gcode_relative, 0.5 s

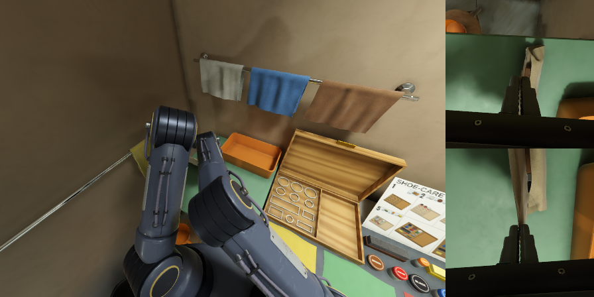R 466 173 150, 20 -5 -98, 94 -26 21, 2. L 525 373 149, 20 -5 -98, 94 -25 21, 3. Base. Head 15 45. Camera 52 23 736, 68 18 -71, 26 -97 0

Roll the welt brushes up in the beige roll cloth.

T1 G91 G1 X5.7 Y-0.9 Z33.7 A-1.0 B-3.4 C0.0 S3.6
T2 G91 G1 X4.6 Y-1.4 Z35.2 A-1.4 B-3.4 C0.0 S3.6
